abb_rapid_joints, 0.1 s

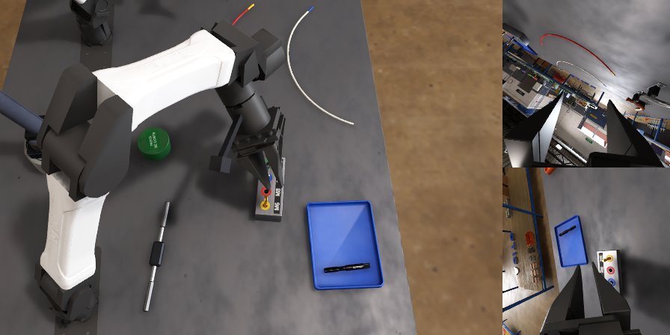R joints 42 28 82 72 128 -37, 407 -157 117, 39 -48 -79, -88 5 -47, 20. L joints -41 -22 133 46 37 -36, 303 351 124, 70 -45 -55, 29 89 -36, 75. Camera 341 -490 828, 4 45 -89, 100 -9 0
T_ROB_R: MoveAbsJ [41.9,28.2,82.3,71.6,127.9,-37.1], vmax, fine, tool0;
T_ROB_R: g_MoveTo 20.4;
T_ROB_L: MoveAbsJ [-40.9,-21.7,132.6,46.0,36.8,-36.3], vmax, fine, tool0;
T_ROB_L: g_MoveTo 75.0;

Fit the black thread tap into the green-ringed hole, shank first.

T_ROB_R: MoveAbsJ [38.0,27.7,82.2,69.8,124.8,-34.0], vmax, fine, tool0;
